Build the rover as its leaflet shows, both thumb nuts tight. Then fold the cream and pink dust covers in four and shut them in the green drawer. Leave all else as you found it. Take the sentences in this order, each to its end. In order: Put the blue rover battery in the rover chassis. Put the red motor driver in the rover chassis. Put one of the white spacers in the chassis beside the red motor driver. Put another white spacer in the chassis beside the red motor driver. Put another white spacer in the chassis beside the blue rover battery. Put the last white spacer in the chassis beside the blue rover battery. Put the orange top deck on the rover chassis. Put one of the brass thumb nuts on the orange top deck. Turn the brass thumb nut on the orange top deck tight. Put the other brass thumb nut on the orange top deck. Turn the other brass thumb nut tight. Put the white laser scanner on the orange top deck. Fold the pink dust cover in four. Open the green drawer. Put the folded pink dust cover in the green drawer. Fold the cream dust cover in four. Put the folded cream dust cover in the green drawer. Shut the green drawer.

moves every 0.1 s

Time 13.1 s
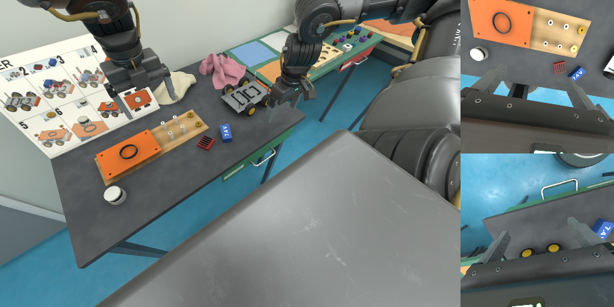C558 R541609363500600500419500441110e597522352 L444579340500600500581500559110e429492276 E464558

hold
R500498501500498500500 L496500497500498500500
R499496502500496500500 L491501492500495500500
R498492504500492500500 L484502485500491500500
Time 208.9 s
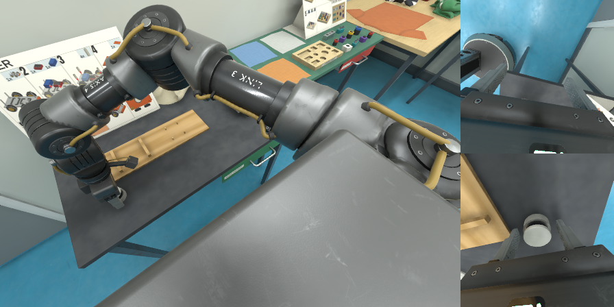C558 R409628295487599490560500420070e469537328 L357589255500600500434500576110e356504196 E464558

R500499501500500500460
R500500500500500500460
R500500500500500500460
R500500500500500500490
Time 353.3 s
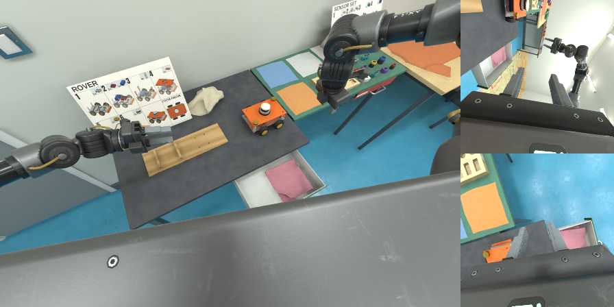C562 R592627371537591515538500407038e606529332 L449616332595517526517402503048e351577263 E490562

B510501583
L500499499 B510501583
B510501583
B509501580
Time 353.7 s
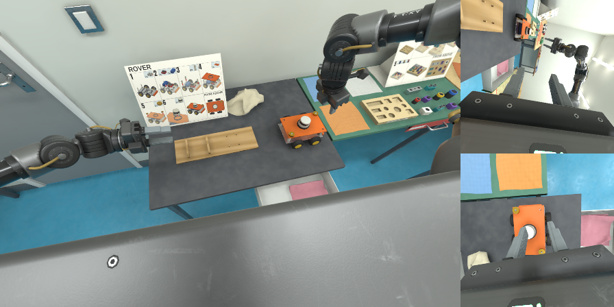C562 R592627371537591515538500407038e606529332 L449616332595517526517402503048e351577263 E490562

B509501578
B509501575
B508501572
B508501569
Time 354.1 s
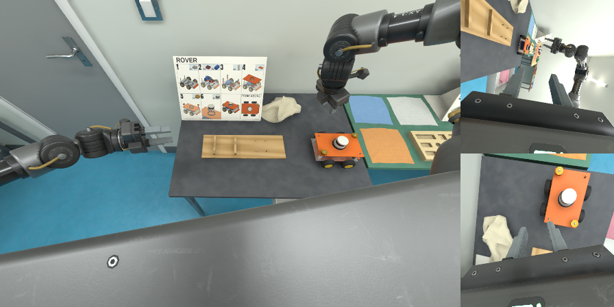C562 R592627371537591515538500407038e609529329 L449616332595517526517402503048e352577266 E490562

R501500499 B508501564
L500500500 B507501558
B506501553
B506501550
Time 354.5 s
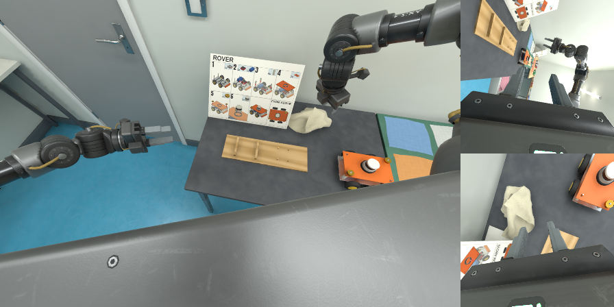C562 R593627371537591515538500407038e606529332 L449616332595517526517401503048e351577263 E490562

B505501543
B504501536
R501500499 L501500500 B503501529
B502501523
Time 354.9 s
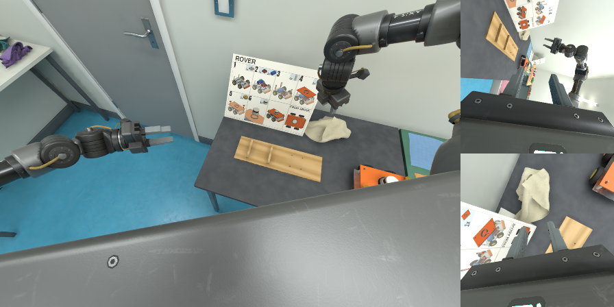C562 R593627371538591515538500407038e608529331 L449616332595517526517401503048e352577264 E490562

B502501516
R502499499 L501499500 B501501509
hold
L501500500
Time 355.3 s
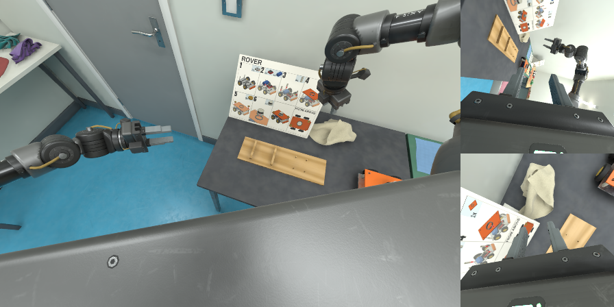C562 R593627371537591515538500407038e607529332 L449616333595517526517401503048e351577263 E490562

hold
hold
hold
B500500500 E499499
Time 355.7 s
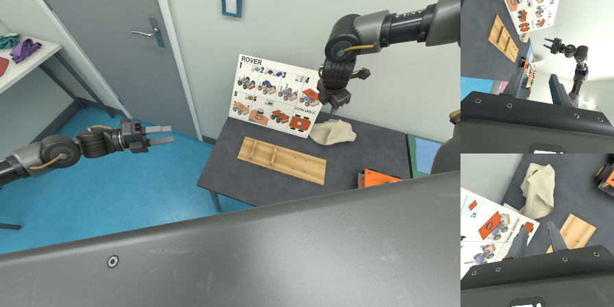C562 R593627371537591515538500407038e607529332 L449616332595517526517402503048e351577263 E490562

E484489
E455471
E424450
E404436
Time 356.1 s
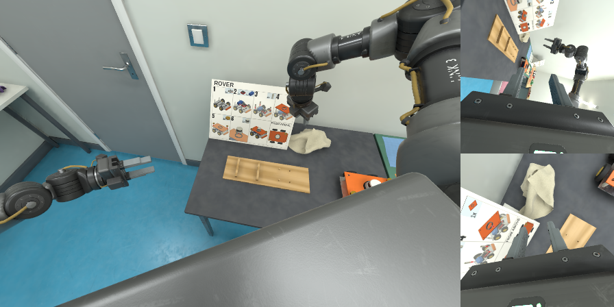C554 R563629385533591523556500417038e584531350 L430619318588517545516402506048e348580230 E478554

E405436
E426451
hold
hold
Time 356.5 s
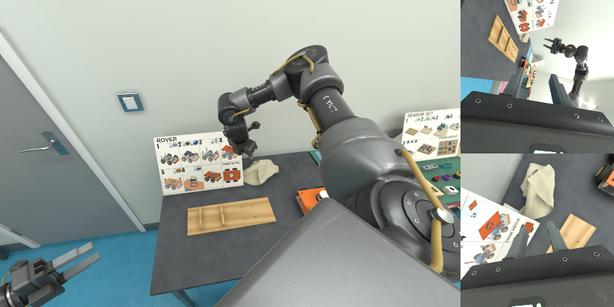C543 R514633394525591532578500437038e545535367 L407623290570517569514402511048e355584182 E461542

hold
hold
hold
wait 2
R506503503499502502503
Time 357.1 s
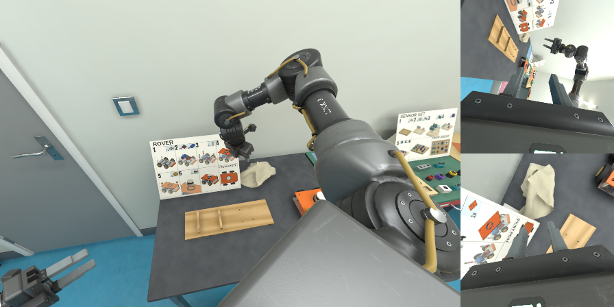C542 R512634394525592532579500438038e544535367 L407623289570517570514402511048e356584180 E460542

R512506507498505503500
R522511513497509506500
R528515517496511508500
R533517519495513509500e541518497
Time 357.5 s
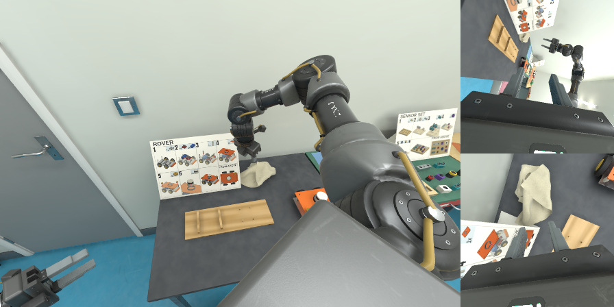C542 R520638399521594526571503430041e554539367 L407623289570517570514401511048e356584180 E460542

R533517520495513510500e541519495
R531517520496512510500e534522495
R528517520496511508500e527519495
R521518519497508506500
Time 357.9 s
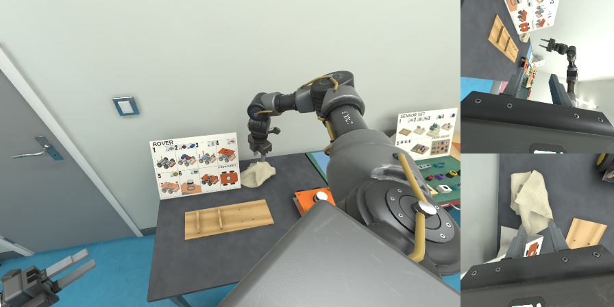C542 R534646408511598515556506417041e567547365 L406623289570517570514402511048e356584180 E460542

R512520519499505503500
R505521518500502501500
R502522517
R501522517
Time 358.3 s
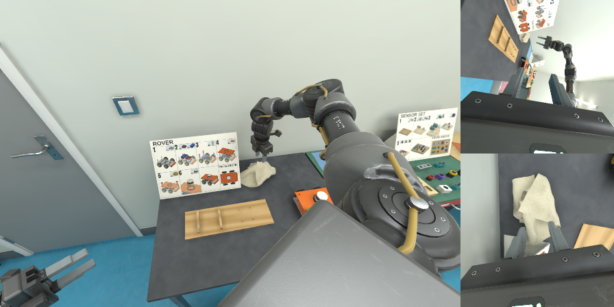C542 R537654415510599514553506416041e564553366 L407623289570517570514402511048e356584180 E460542

R502522517
R502522517
R502522517
R501522518
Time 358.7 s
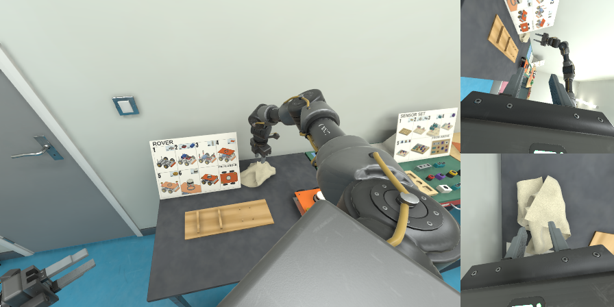C542 R537664423510599514553506416041e555560367 L406623289570517570514402511048e356584180 E460542

R501521517
R501516513
R501511509
R501505505
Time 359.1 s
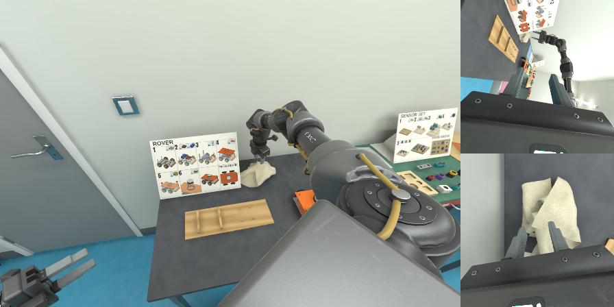C542 R538669427510599514553506416041e546569366 L407623289570517570514402511048e356584180 E460542

hold
hold
hold
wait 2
R500502500
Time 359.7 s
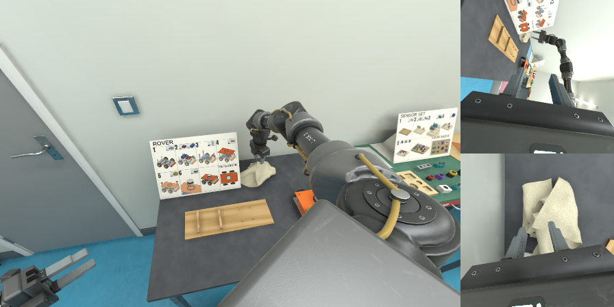C542 R538670428510598514553507416041e546569366 L407623289570517570514402511048e356584180 E460542

R500505499
R500510499
R500512500
R499514500
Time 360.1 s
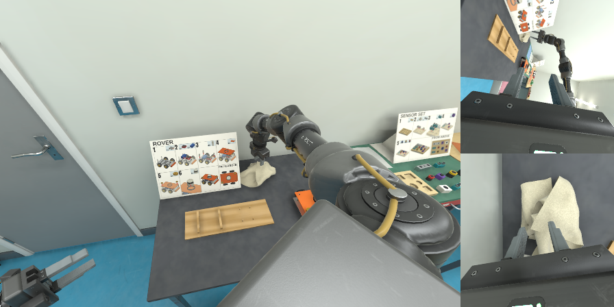C542 R538673428510599514553507416041e544573365 L407623289570517570514402511048e356584180 E460542

R500513500
R500511500
R500507500
R500503500
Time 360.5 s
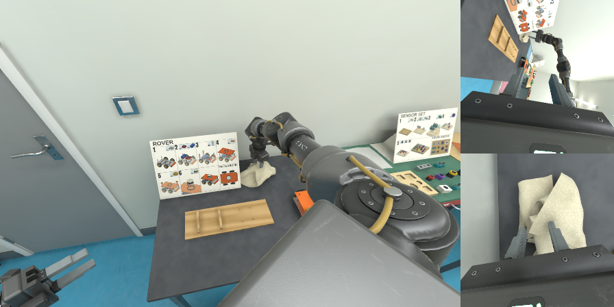C542 R538678428510598514553507416041e541578364 L407623289570517570514402511048e356584180 E460542

R500501500
hold
hold
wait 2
R500500500500500500492
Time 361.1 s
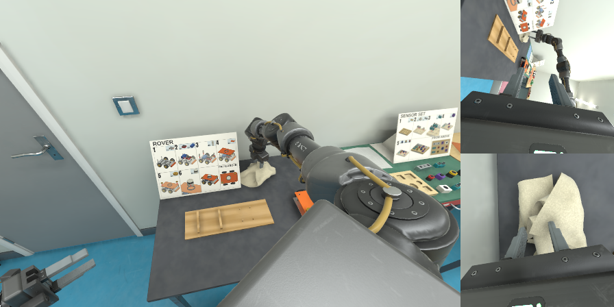C542 R538678428510598514553507416041e540578364 L407623289570517570514402511048e356584180 E460542

hold
hold
hold
R500499500500500500494
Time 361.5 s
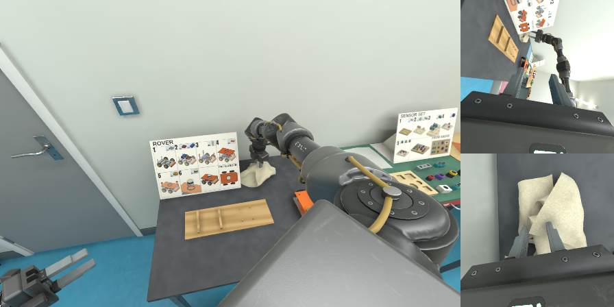C542 R538678428510598514553507416033e540578364 L407623289570517570514402511048e356584180 E460542

hold
hold
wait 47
R500500500500500500493
hold
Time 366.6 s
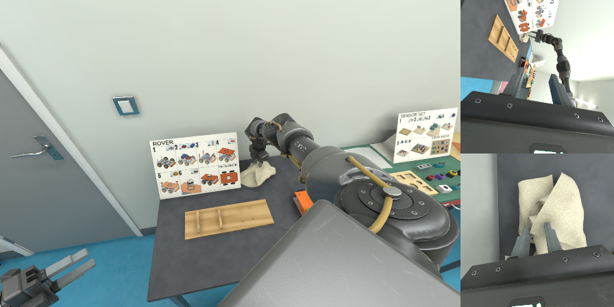C542 R538678428510599514553507416022e540578364 L407623289570517570514402511048e356584180 E460542

hold
hold
R500500500500500500493
hold
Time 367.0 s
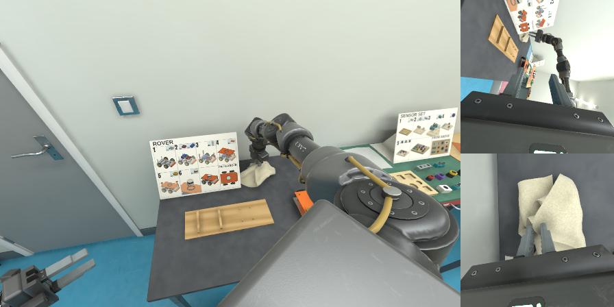C542 R538678428510599514553507416014e540578364 L407623289570517570514402511048e356584180 E460542

hold
hold
R500500499500500500493
R500500499500500500493
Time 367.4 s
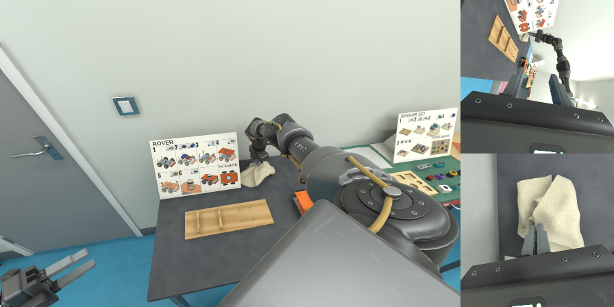C542 R538678428510599514553507416003e540578364 L407623289570517570514402511048e356584180 E460542

R500499500500500500495
hold
R500500500
hold
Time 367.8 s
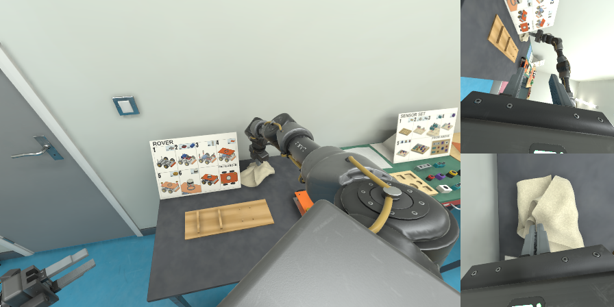C542 R538678428510599514553507416002e540578364 L407623289570517570514402511048e356584180 E460542

hold
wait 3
R501496499
R503492498
R504486496
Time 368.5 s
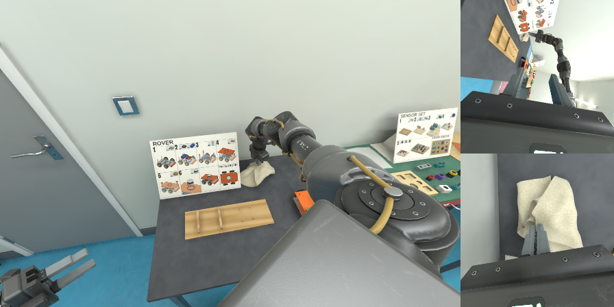C542 R538677427510598514553507416002e542576364 L407623289570517570514402511048e356584180 E460542

R506481495
R506478494
R506477494
R506477494
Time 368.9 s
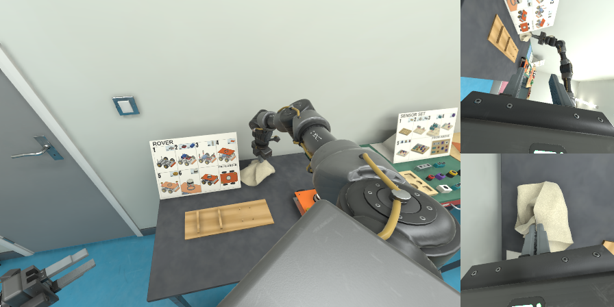C542 R540668425510598514553507416002e552567366 L406623289570517570514402511048e356584180 E460542

R507477494
R507478494
R506479494e516481499
R504484495e511486499
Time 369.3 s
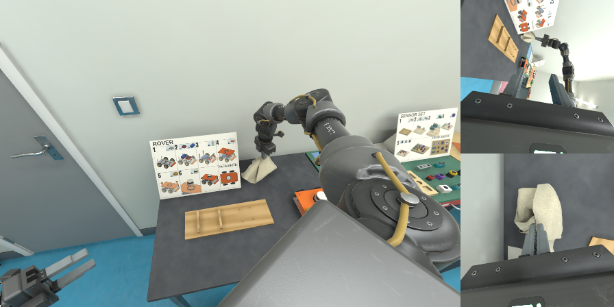C542 R543659423510598514553507416002e560559366 L406623289570517570514402511048e356584180 E460542

R503489497e506490500
hold
hold
R500499500
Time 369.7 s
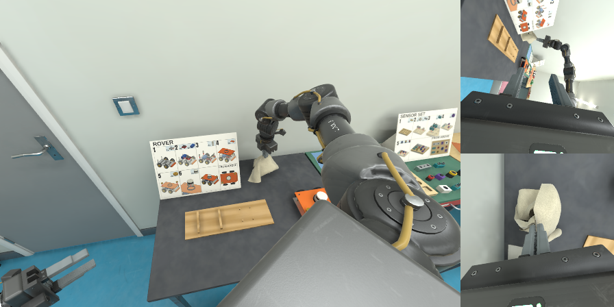C542 R544657422510599514553507416002e562556366 L407623289570517570514402511048e356584180 E460542

hold
hold
hold
hold
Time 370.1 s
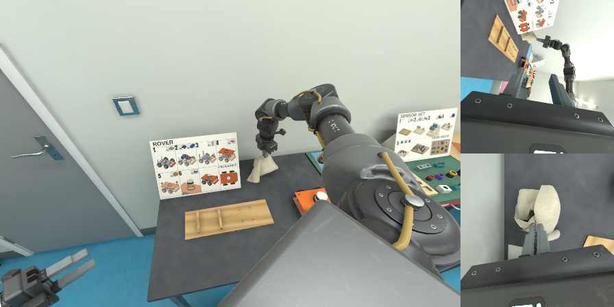C542 R544657422510599514553507416002e562556366 L407623289570517570514402511048e356584180 E460542

R499500500
hold
hold
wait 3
R500498500 L500498500
